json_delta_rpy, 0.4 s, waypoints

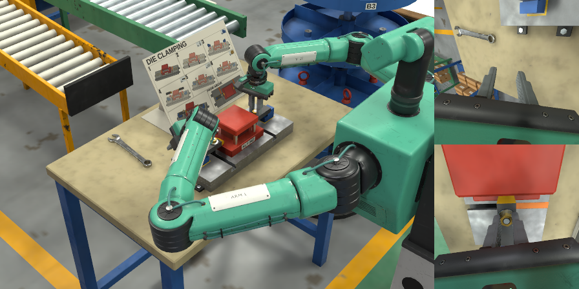R 615 -116 111, 0 0 -100, 99 15 0, 18. L 614 278 155, 57 2 -82, -80 22 -55, 34. Base. Camera -400 1186 1245, 53 -58 -62, -74 -67 -1

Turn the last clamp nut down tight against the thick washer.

{"right": {"position": {"x": 0.3, "y": 0.1, "z": 0.1}, "rotation": {"roll": 0.2, "pitch": 0.0, "yaw": -51.0}, "grip": 0.00}, "left": {"position": {"x": -0.1, "y": 0.3, "z": -0.1}}}
